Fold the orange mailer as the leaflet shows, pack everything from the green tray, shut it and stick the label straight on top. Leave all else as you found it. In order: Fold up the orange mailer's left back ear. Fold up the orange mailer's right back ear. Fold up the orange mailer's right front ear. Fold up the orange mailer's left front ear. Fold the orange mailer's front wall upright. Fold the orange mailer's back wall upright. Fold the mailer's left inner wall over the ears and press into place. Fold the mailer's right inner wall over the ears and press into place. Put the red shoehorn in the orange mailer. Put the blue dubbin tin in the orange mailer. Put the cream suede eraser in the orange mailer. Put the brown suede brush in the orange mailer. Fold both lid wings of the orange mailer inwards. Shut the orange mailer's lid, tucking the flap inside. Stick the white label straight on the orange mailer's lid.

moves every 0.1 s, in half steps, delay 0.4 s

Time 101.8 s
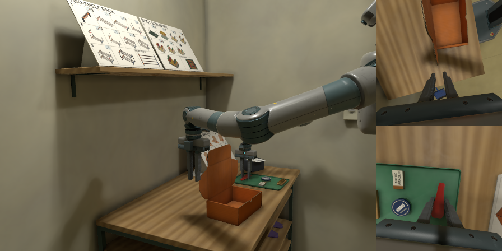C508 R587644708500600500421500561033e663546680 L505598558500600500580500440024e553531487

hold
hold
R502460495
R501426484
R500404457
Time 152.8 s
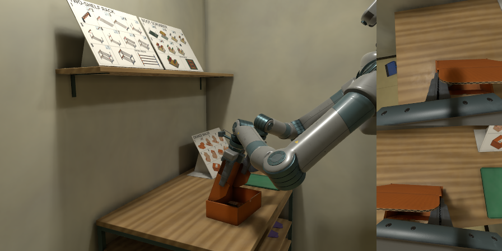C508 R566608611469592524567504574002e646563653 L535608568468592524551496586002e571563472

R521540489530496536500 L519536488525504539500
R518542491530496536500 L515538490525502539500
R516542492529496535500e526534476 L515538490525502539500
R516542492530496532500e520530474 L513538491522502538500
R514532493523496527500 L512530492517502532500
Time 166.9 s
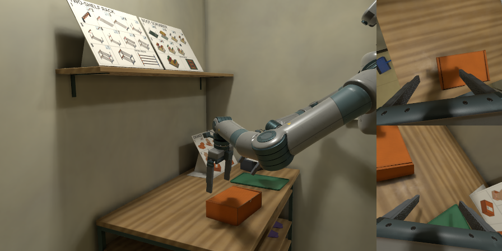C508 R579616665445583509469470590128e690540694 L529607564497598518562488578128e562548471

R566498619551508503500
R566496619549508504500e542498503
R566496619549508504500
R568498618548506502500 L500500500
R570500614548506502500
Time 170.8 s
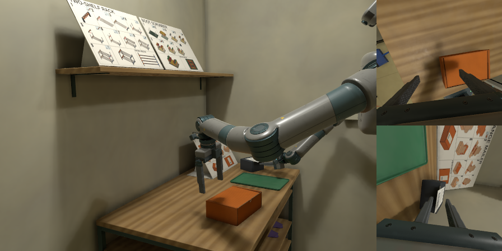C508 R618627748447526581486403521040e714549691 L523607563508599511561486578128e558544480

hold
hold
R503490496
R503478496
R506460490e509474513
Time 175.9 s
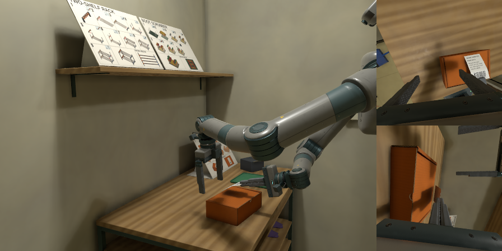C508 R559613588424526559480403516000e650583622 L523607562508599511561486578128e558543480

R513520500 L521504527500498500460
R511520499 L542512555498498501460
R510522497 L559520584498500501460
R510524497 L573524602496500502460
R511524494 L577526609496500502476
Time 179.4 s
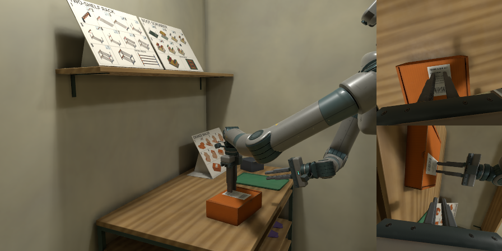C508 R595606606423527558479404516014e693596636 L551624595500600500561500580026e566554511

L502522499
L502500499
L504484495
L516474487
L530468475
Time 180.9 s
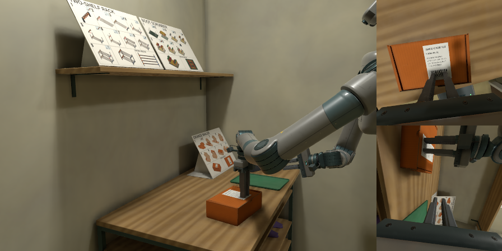C508 R604600615424526559480403516014e703594644 L562628586500600500561500580026e568560502

L474414464518500486500
L454418438515500490500
L440428418512500492500
L433436409510500493500
L428440404509502491500
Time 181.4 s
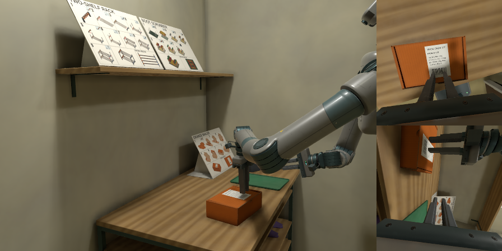C508 R604600615424526559480403516014e703594644 L561619584505600507560492579026e565557496

L427442403507500492500
L425442403508500494500
L429444406508500494500
L434446411508500494500
L440452419506500495500
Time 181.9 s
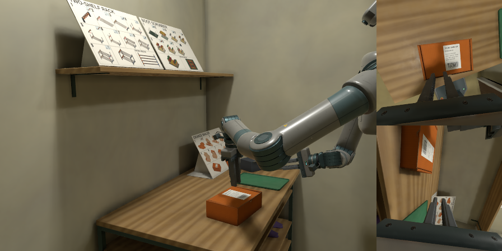C508 R604600615424526559480403516014e703594644 L547605566511598514560482578026e561549475

L451460435504500495500
L464470451
R503498501 L479480473502500499500
hold
hold
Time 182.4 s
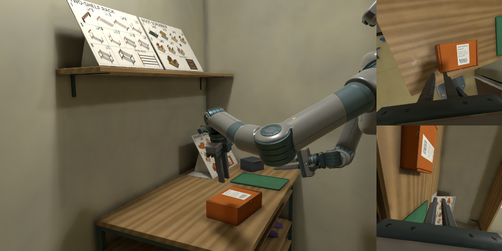C508 R604600614424526559480403515014e703594644 L534596550515597519559475577026e561542462

L502498499500500500500
hold
hold
R503498501500500500540 L503498501500500500540
R503498501500500500540 L503498501500500500540
R503498501500500500540 L503498501500500500540
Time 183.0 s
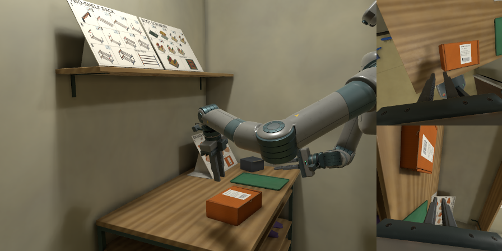C508 R604600615424526559480403515014e703594643 L530593545516597520559474577026e561539458

R503498501500500500526 L503496501500500500514
hold
hold
hold
hold
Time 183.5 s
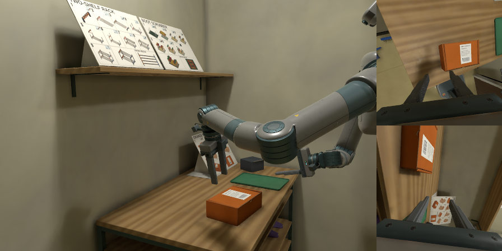C508 R604600615424526559479403515065e703594644 L530593545516596520558474577070e561539458

hold
hold
L505498504
hold
hold
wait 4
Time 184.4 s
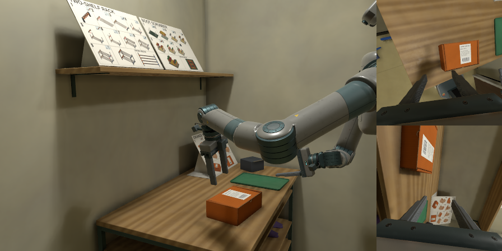C508 R604600615424526559479403515081e703594644 L530593545516596521558474577080e561539458

hold
hold
hold
hold
hold
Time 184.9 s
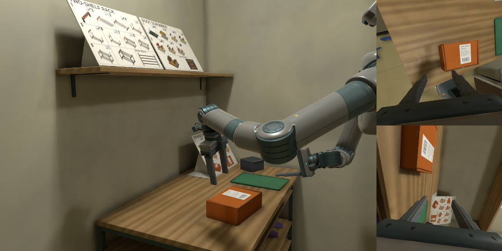C508 R604600615424526559479403515081e703594643 L530593545516596521558474577080e561539459

hold
hold
hold
hold
hold
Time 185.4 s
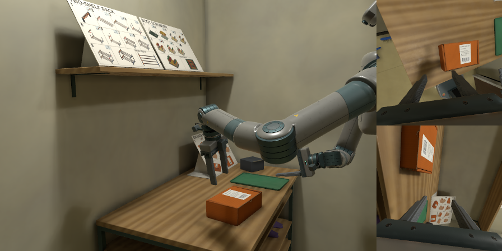C508 R604600615424526559479403515081e703594643 L530593545516596521558474577080e561539459

done
